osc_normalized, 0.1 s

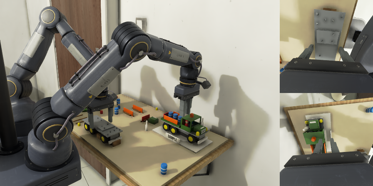R 561 -339 155, 0 0 -100, -100 0 0, 26. L 327 -59 75, 0 0 -100, -100 0 0, 88. Base. Camera -162 -840 531, 64 69 -33, 74 -67 2

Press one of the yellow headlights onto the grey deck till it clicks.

[0.000, 0.000, 0.000, 0.000, 0.000, 0.000, 0.52, -0.006, 0.034, 0.041, 0.000, 0.000, 0.000, -0.60, 0.000, 0.000, 0.000]
